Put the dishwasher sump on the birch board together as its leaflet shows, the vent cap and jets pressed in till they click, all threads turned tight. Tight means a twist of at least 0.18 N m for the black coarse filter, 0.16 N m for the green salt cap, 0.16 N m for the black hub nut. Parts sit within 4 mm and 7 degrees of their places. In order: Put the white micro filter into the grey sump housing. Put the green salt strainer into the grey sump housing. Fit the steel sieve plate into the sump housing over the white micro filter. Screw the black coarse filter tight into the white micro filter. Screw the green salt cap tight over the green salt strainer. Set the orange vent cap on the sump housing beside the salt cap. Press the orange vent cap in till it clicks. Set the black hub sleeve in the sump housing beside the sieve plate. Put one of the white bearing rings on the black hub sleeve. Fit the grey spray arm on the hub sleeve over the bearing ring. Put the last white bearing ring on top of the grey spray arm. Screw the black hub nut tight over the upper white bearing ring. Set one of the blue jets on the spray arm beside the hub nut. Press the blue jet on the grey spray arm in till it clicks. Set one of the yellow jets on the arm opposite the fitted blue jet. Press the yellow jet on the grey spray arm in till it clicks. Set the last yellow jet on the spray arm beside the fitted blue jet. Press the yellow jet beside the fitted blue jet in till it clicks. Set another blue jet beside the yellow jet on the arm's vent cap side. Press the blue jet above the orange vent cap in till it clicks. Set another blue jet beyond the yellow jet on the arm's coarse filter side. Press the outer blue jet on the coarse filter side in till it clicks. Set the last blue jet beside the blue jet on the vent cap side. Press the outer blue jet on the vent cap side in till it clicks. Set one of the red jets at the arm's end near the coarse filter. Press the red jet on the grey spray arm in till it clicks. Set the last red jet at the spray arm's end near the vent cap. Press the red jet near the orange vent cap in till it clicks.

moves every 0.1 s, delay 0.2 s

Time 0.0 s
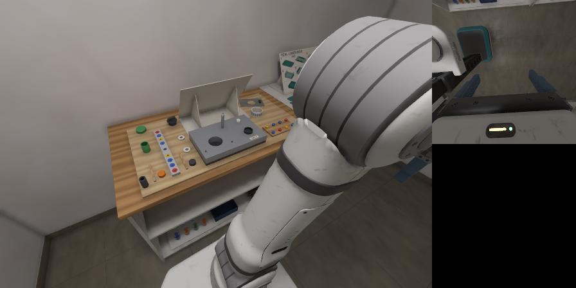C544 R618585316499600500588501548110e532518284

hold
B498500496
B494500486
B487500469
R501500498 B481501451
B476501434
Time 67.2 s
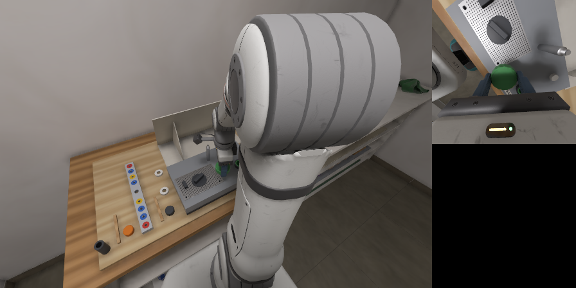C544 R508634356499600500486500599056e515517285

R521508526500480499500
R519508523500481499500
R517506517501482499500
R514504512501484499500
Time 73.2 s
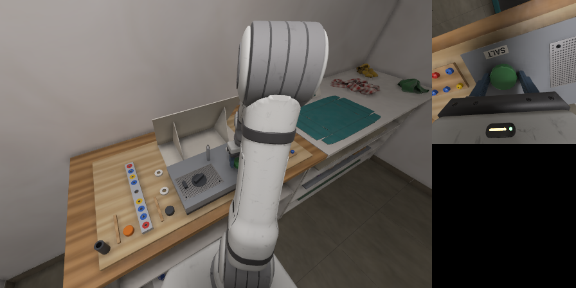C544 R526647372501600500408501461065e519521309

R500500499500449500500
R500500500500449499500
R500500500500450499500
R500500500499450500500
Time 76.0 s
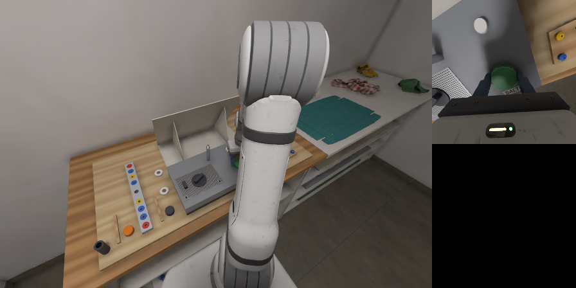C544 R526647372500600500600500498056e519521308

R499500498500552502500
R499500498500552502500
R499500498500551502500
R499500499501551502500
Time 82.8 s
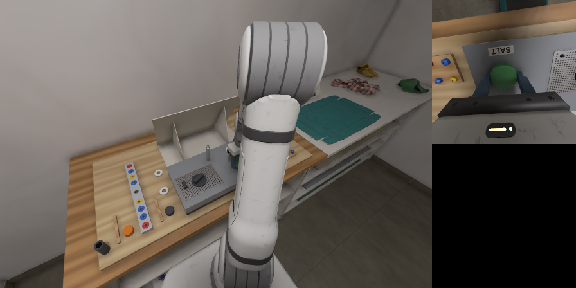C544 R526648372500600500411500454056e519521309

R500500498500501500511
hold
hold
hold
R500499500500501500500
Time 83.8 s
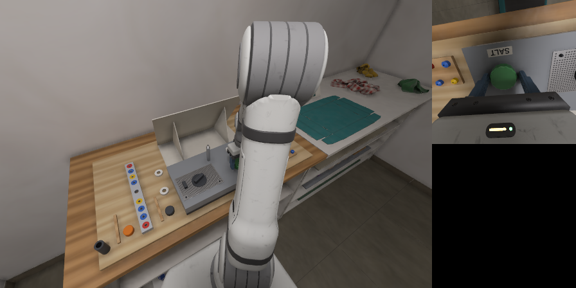C544 R526648372500600500410500456067e519521309

R491477494500496500500
R482483489500493500500
R471489482499488500500
R461493475499483500500
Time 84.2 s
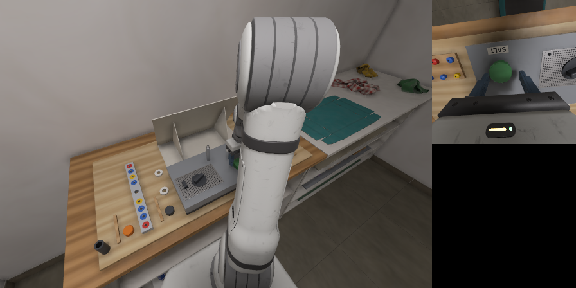C544 R522640370500600501413501451058e517519300

R456495473500481500500
R455495472500481501500
R455495472500481501500
R455495472500481501500
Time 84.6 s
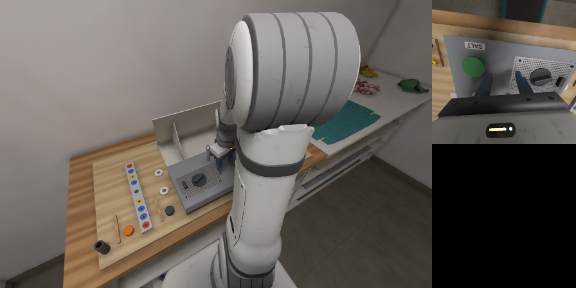C544 R504637359501600501429501430050e514517289

R455495472499481500500
R455495471499481500500
R454495472500481501500
R454495471499481501500
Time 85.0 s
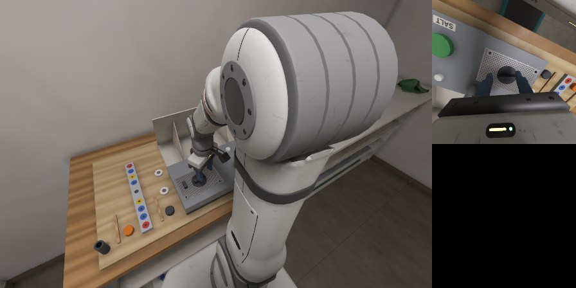C544 R487635348501600500448501414050e514517283

R455495471499480501500
R455495472499480501500
R454495472500481501500
R454495472500481501500
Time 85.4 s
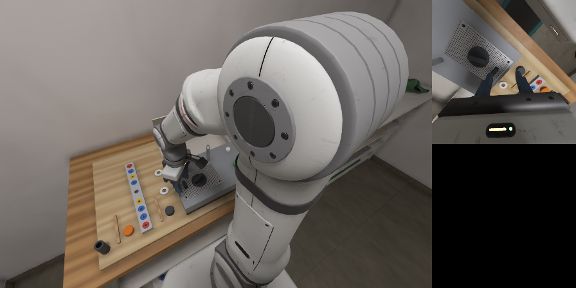C544 R468633336501600501475501403050e515516280

R455495472499481501500
R455496472499481500500
R457499473499481500500
R459502475499481501500
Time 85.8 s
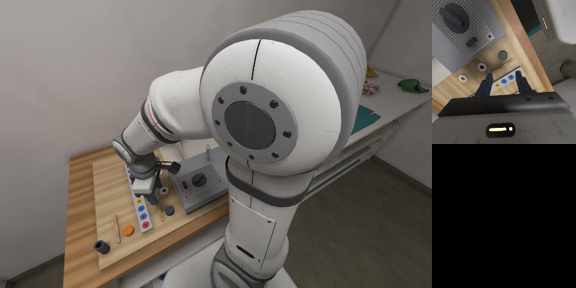C544 R447630323501600501507501400050e509517282

R465508478499481501500
R469514481500481501500
R474521485500481501500
R480527488500481500500
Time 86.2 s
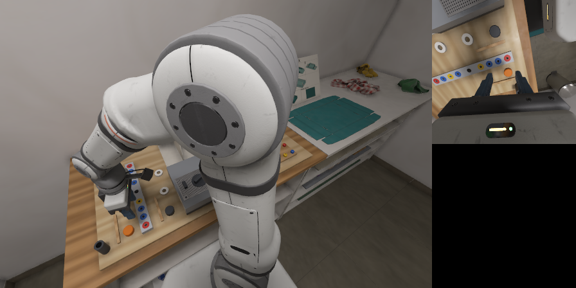C544 R431634313500600501535501406050e499518285

R486532491500482500500
R490533494499484500500
R495526497499488500500
R498518499500492501500
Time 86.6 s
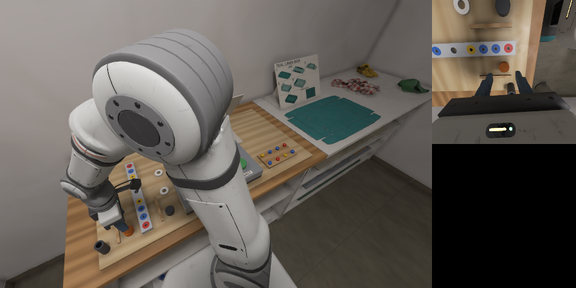C544 R425646309500600500559500419050e486521288

R500511499500495501500
R500506500
R500504500500499500500
R500502500
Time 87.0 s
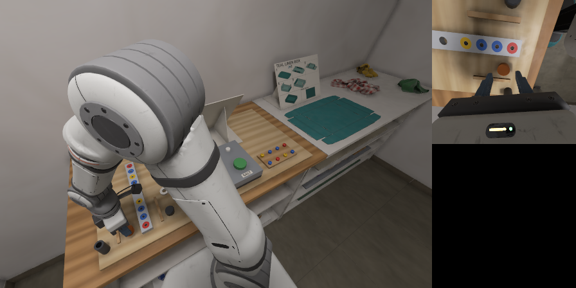C544 R424652309500600500565500424050e482523289

R500501500
hold
hold
hold
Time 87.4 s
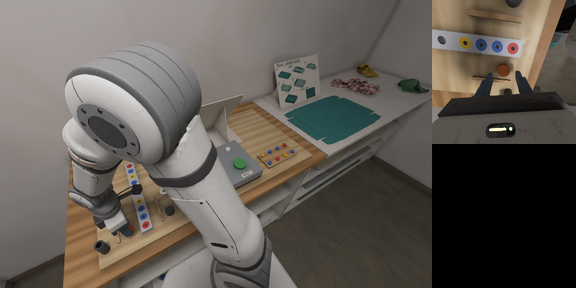C544 R424653309500600500566500425050e481523290

hold
R500509500500499500500
R500518501
R500521501
R501518500500500500472
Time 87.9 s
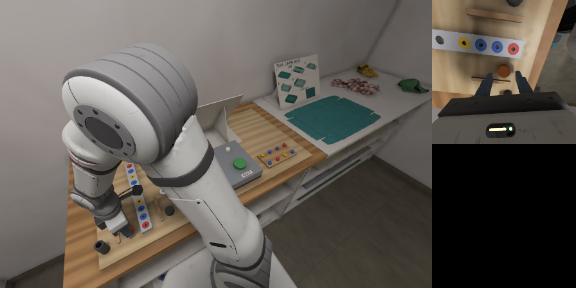C544 R424656309500600500566500425050e480524290

R501511500
R500504500
hold
hold
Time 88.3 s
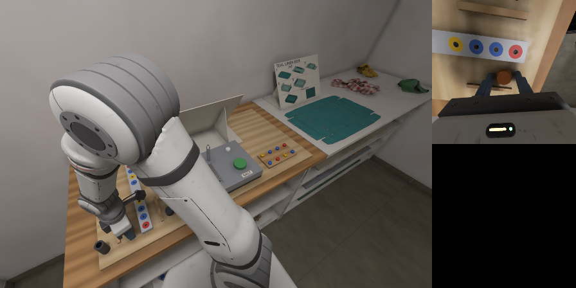C544 R424662309500600500566500425040e474527292

hold
hold
hold
R501489501
R503480503
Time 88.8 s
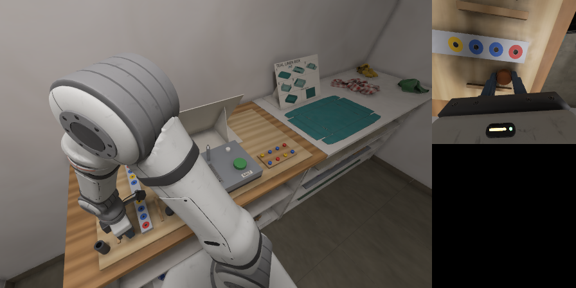C544 R424662309500600500566500425033e474527292

R512479510
R522484519
R531485528
R537484533
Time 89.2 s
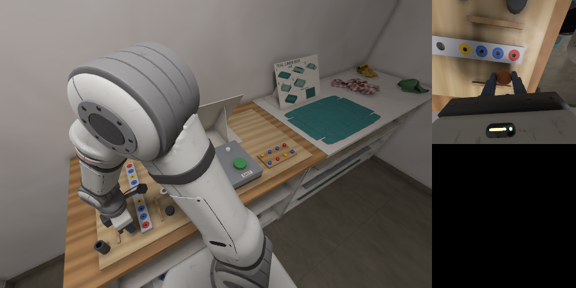C544 R428655312500600500566500425033e480524291

R540483535
R540483536501500499500
R540483536
R540484535
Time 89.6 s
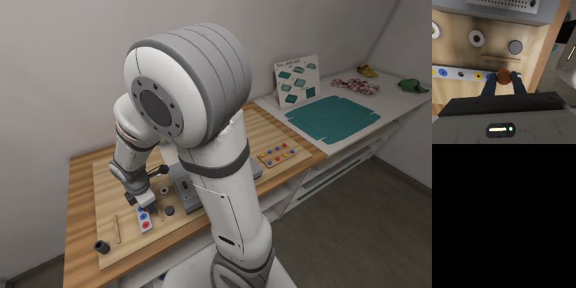C544 R443648326499600499566500425033e493520292

R541484536
R541483536
R542485535
R544488533
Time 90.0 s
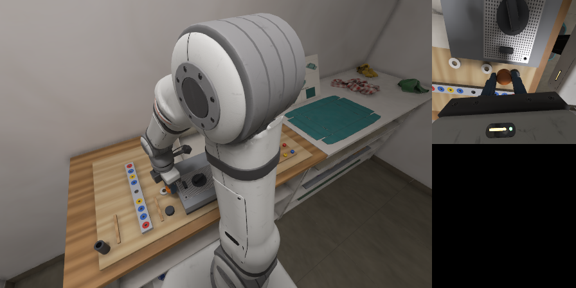C544 R463640343499600499566500425033e506518290

R546492531501500499500
R548496530
R548499529
R547502530
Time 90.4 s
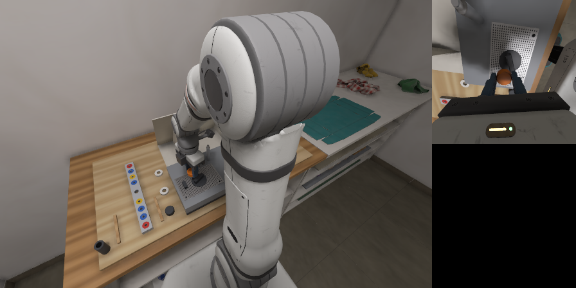C544 R482636356499600500566501425033e510517291

R544504535
R539505541
R532505546
R527505548
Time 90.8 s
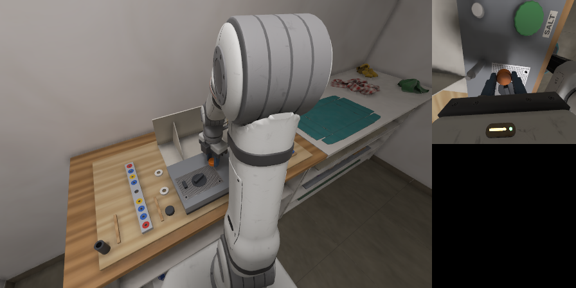C544 R501637370499600500566501425033e512519300

R523505546
R519504542501500499500
R514503531
R509502518
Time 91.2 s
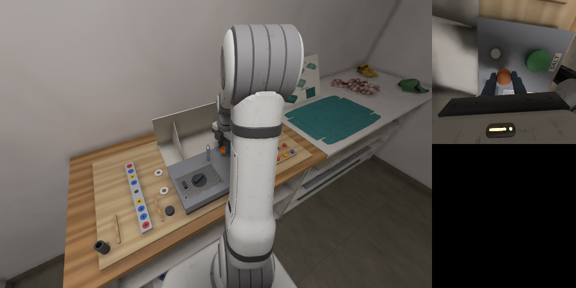C544 R510639387499600500566500425033e514523313

R505500510
R502500506
R501500504
R501500502
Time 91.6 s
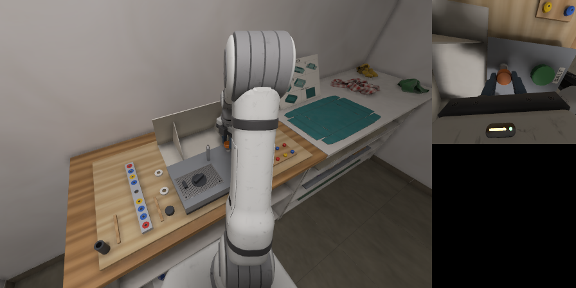C544 R514640395500600500566501425033e515526320

hold
R500500500
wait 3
R501508500499500500500
R502515500
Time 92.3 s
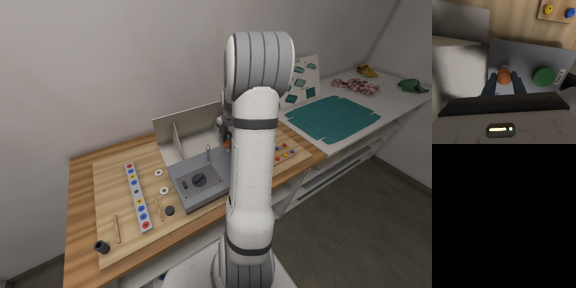C544 R514640396500600500566501425033e515526321

R502516501499500500500
R501513500
R501510500
R500509500
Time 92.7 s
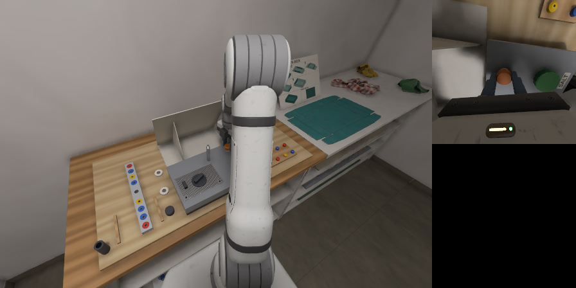C544 R514645396500600499566500425033e515528324

R500506500
R500502500500500500510
R500501500500500500506
hold
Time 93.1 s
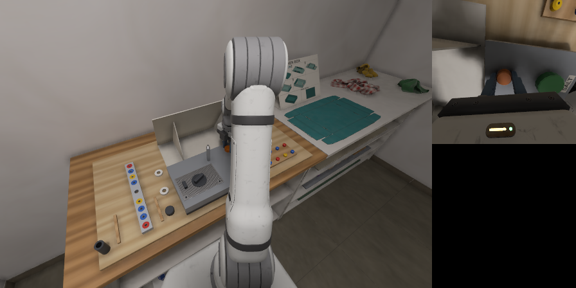C544 R514648396500600499566500425033e515529326

hold
R500498500
R500492500
R500486500
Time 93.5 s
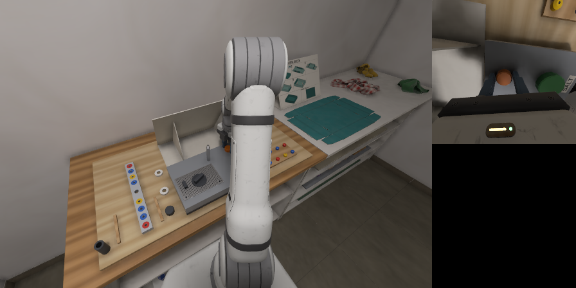C544 R514648396500600499566499425039e515529326

R500489500
R500496500
R500499500
R500499500500500500479
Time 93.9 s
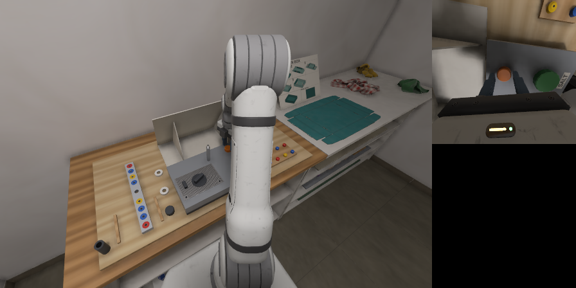C544 R514645396500600499566500425039e515528324

hold
hold
hold
hold
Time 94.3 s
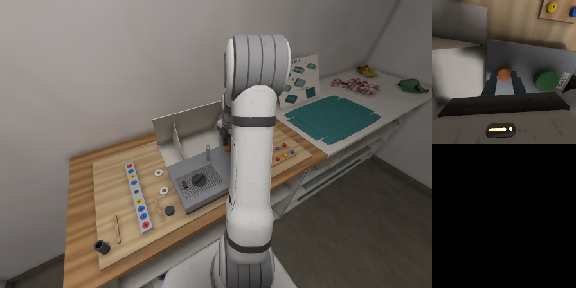C544 R514644396500600499566500425028e515528324

hold
R500501500
R500505500
R500510499
R500514499
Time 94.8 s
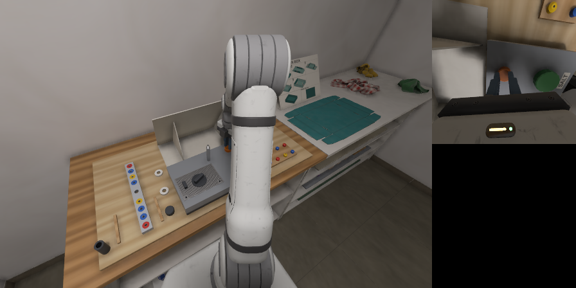C544 R514645396500600499566500425018e515528325

R500518500
R500518500
hold
hold
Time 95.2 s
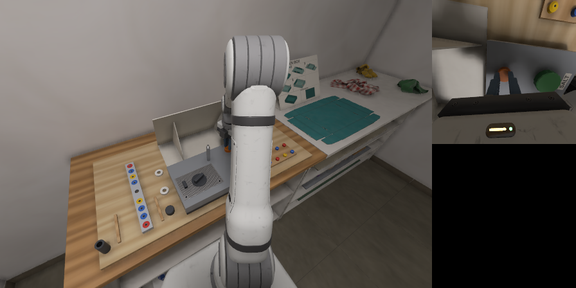C543 R514645397500600500566500425018e515528326

R500517500
R500508500
R500498499
R500491499
R500487499
